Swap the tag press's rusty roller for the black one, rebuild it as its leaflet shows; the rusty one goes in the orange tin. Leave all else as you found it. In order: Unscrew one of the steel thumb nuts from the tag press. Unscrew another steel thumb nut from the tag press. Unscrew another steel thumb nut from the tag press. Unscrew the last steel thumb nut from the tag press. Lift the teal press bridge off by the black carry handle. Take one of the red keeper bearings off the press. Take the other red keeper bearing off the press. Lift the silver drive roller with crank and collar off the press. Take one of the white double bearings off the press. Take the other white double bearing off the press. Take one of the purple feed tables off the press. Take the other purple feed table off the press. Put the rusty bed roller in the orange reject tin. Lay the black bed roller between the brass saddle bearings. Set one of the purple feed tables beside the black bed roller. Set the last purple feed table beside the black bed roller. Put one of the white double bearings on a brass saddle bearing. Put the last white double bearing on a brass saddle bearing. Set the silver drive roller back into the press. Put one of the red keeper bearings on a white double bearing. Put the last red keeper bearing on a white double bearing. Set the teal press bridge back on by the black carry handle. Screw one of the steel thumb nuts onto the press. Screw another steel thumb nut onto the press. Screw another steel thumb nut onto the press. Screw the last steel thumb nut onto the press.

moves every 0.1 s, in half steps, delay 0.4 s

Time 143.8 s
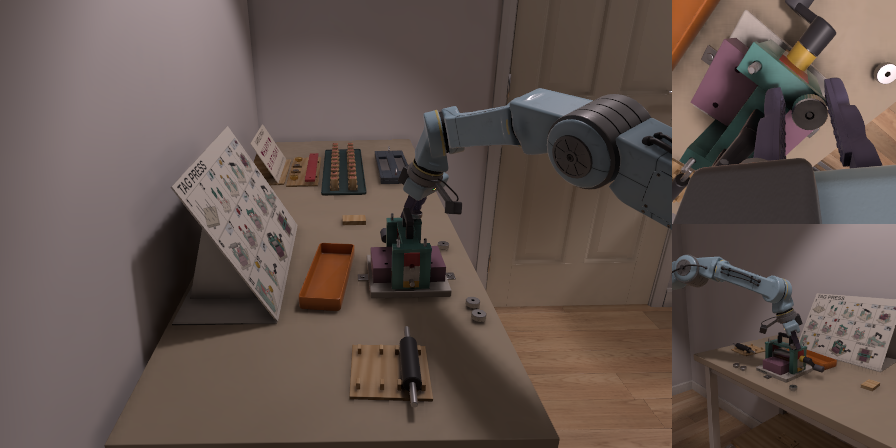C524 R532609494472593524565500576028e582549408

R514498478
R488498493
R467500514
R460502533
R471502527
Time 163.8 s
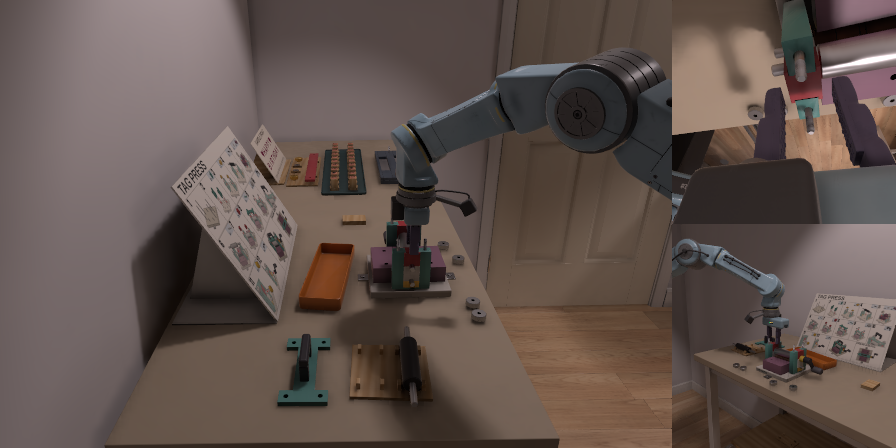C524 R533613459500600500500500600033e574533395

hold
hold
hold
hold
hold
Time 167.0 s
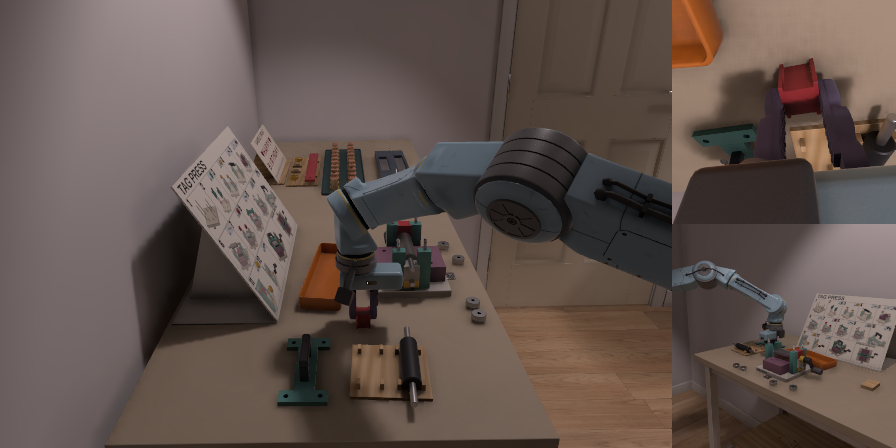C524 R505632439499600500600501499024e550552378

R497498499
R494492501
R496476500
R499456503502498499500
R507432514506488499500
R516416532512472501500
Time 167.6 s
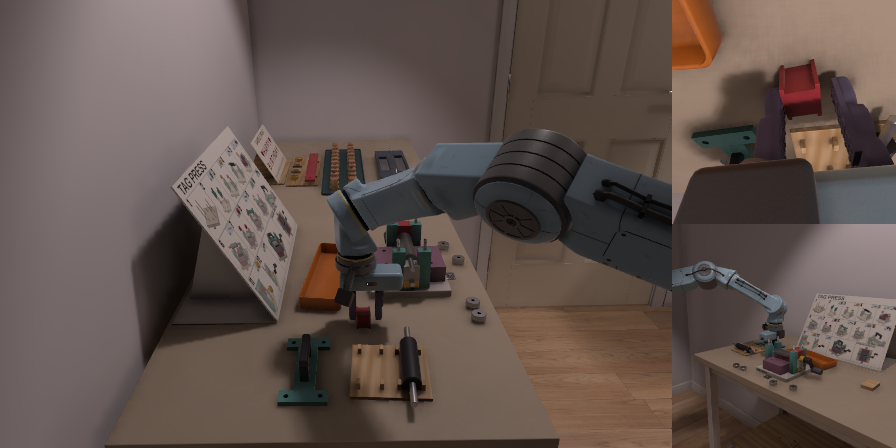C524 R505633439500600500600500499033e550552378

R530414557518454505500
R538424573526438507500e536438514
R544438585529426513500e550438525
R546448589528422517500
R548460590528424522500
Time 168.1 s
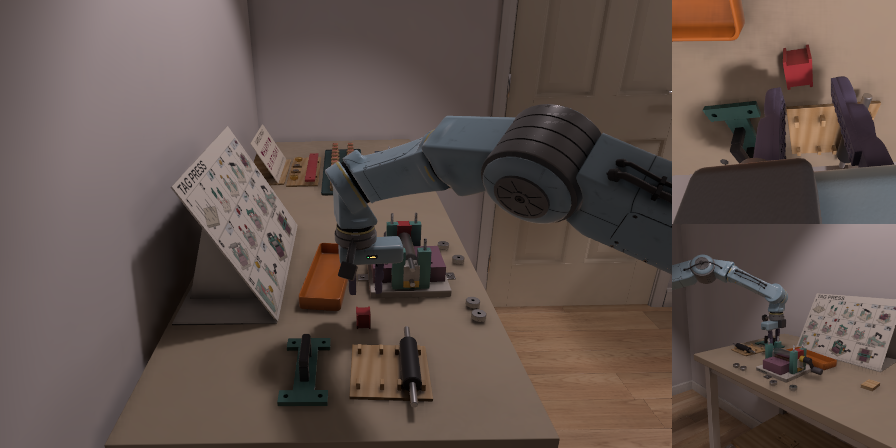C524 R506618442499600504600500510033e553544377

R544468585525428523500
R540480578519432526500
R540488578516432528500
R538502573510438526500
R533512568507440528500
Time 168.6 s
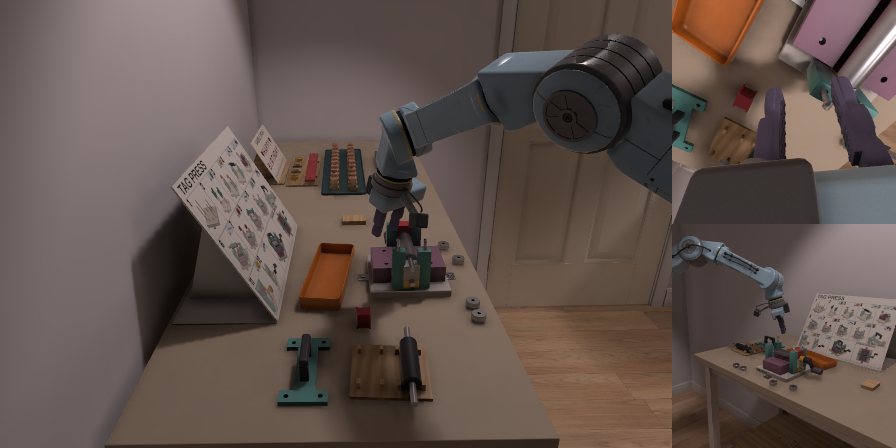C524 R518602464478595522572501570033e569529387

R529532555503452525500
R527552542503464519500
R513558522501480511500
R504552509
R502534504499498503500
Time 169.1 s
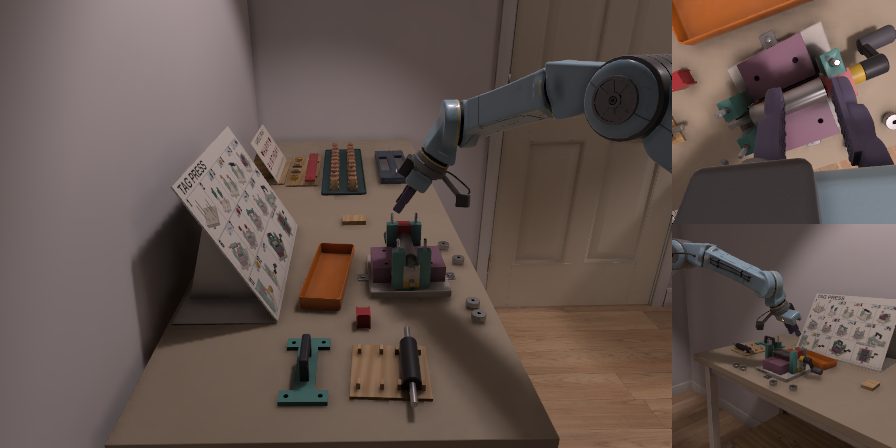C524 R527601484447584510518500598033e593538410

R500516504500500500467
R498508505
R499502503
hold
hold
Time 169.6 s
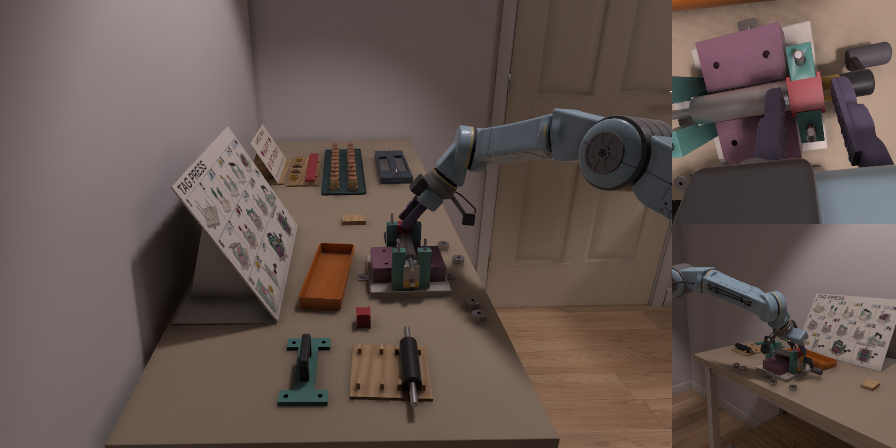C524 R531613490438579500500500600033e597557418

hold
hold
hold
R500486500
R500470500
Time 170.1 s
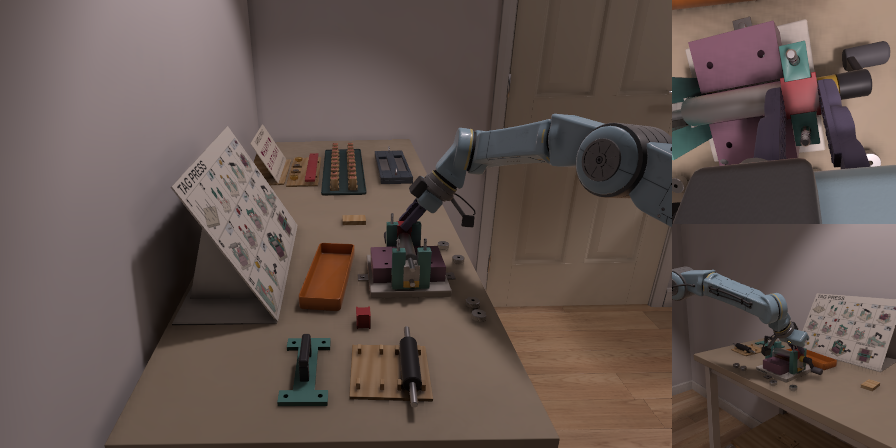C524 R531614491439579500500500600024e597559419

R498456501
R497448499
R495438489500510500500
R493426477498520501500
R491428464500528500500
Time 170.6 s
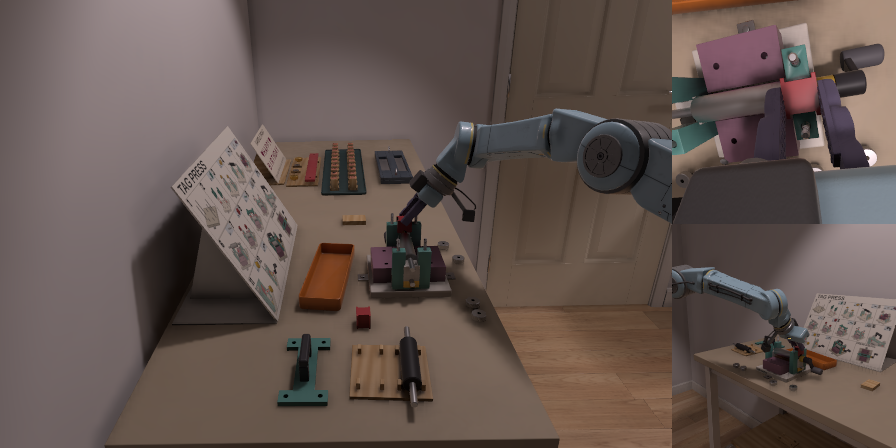C524 R531610491439579500500500600023e597557418

R489446459499536498500
R486454453499542498500
R484460445499550498500
R484468435501556497500e454406402
R482478431501558497500
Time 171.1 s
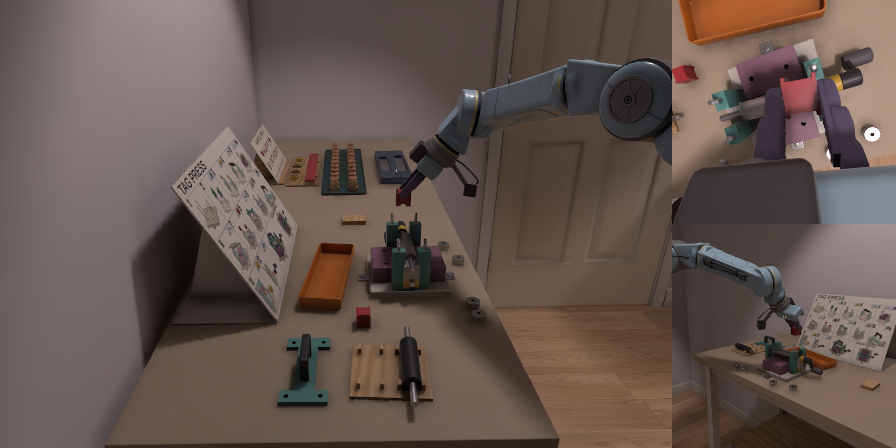C524 R530593485439579510517500599023e598537412

R484488436501556497500
R486500444499552498500
R484508445499550498500e429484414
R484516443501548497500e424498413
R486526444501548497500e414514411
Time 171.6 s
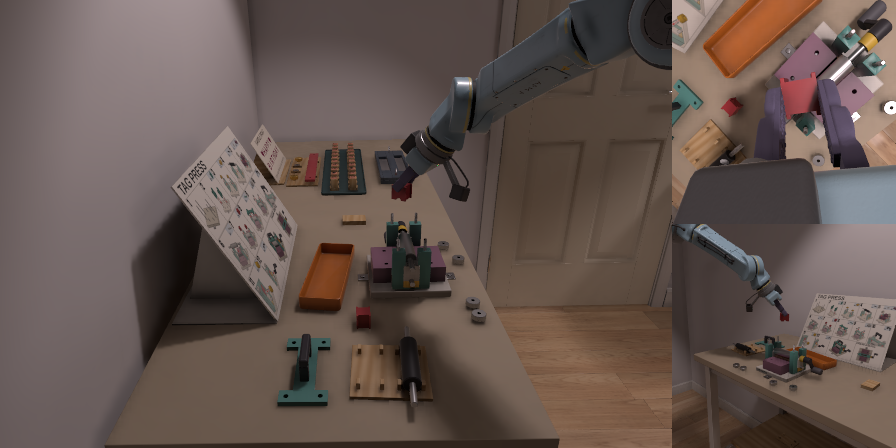C524 R526584469452579538562500578023e590511389

R484544445499550498500e407536410
R483558442499552498500e402554410
R485578443501548497500e404572418
R487594451501542497500e411586432
R491608464501532497500e424594455
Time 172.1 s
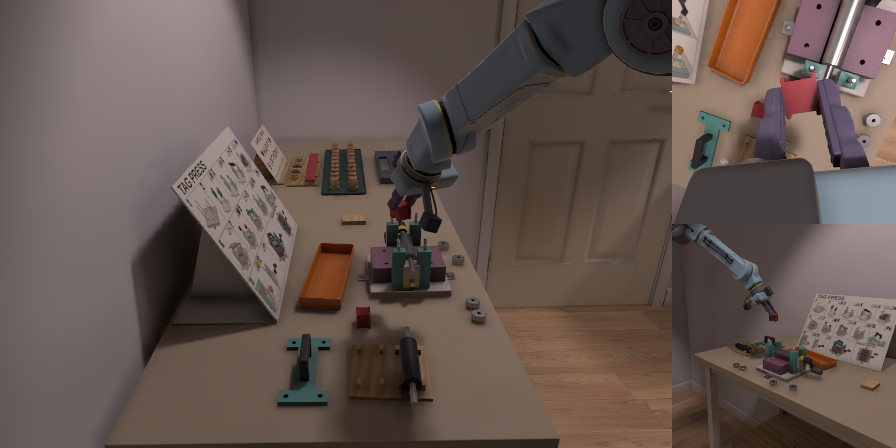C524 R522588454474579556591501542023e571507365

R494616474501524497500
R497608484499514498500
R497600490
R500572496500502500500
R501542497
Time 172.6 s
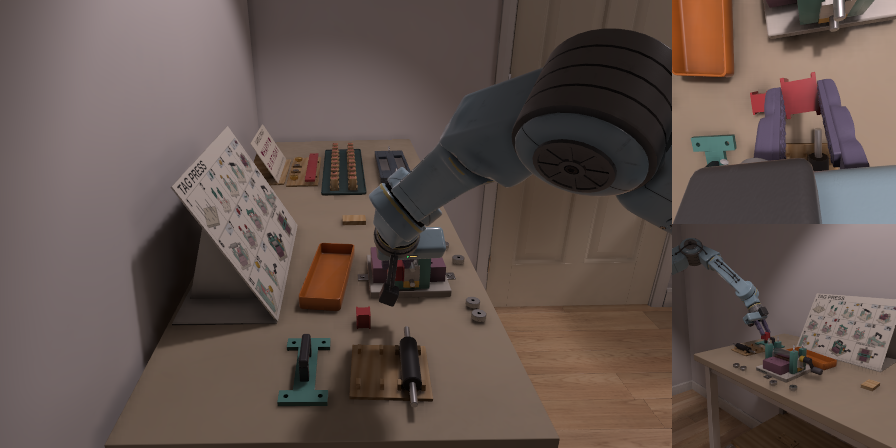C524 R519612441497579562600500504023e548527346

R501520497
hold
R500510500
hold
R500500500500500500500
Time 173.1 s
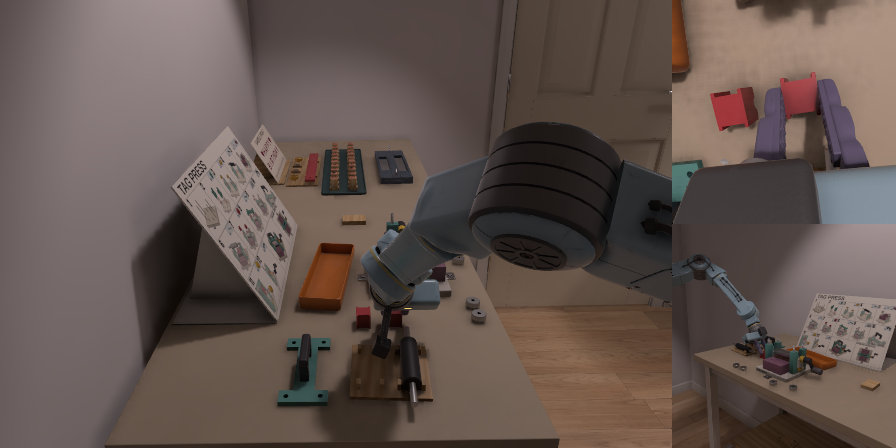C524 R519630440500579562600500499023e540543346

hold
hold
hold
hold
R498502501500500500510
R498502501500500500509
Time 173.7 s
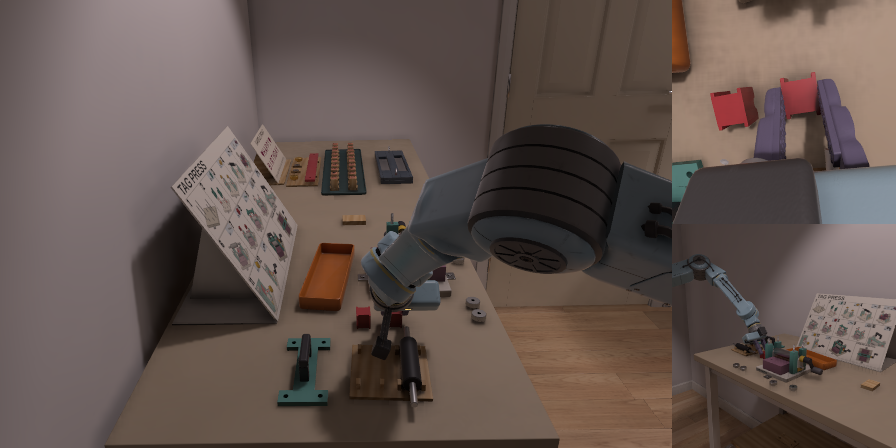C524 R519630440500578563600500499023e540543345

R500500500
hold
hold
hold
R497504499497500499500
R496502500
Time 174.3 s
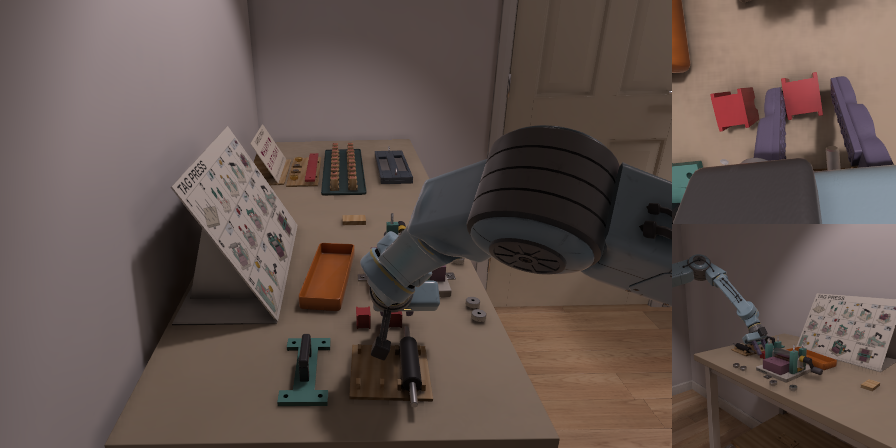C524 R519630440500578563600500499033e540543346

R496484500
R498458501498498501504
R501432506496488500500
R504422513493476499500
R507432519488462499500
R509448522486450498500
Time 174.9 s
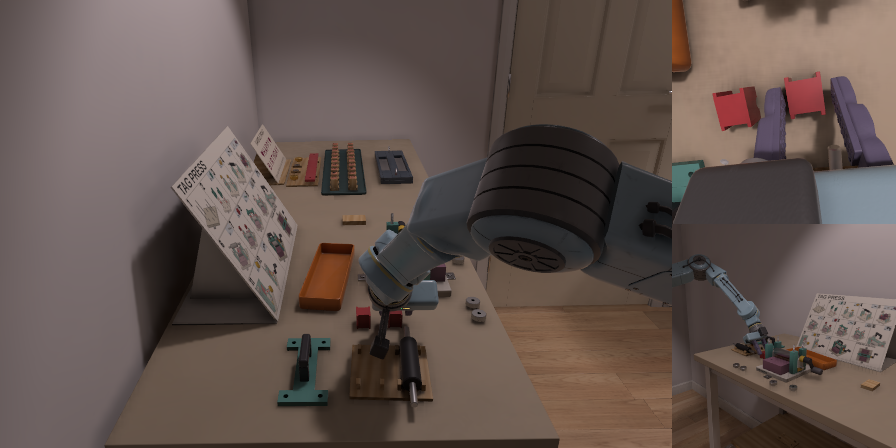C524 R518630440500579562600500499033e540543346

R510458526485444496500
R509466527485442496500e597448599
R508472525486442494500
R511478528485438492500
R513480531486430489500
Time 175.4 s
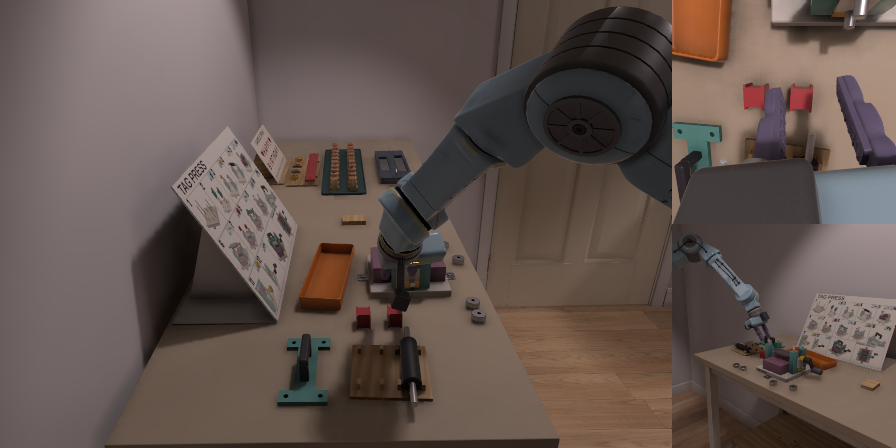C524 R519614442488583555598500521037e556521359

R516482537485424487500
R516486537488418484500
R518492538490418480500
R520496537494418478500
R521500539497418479500
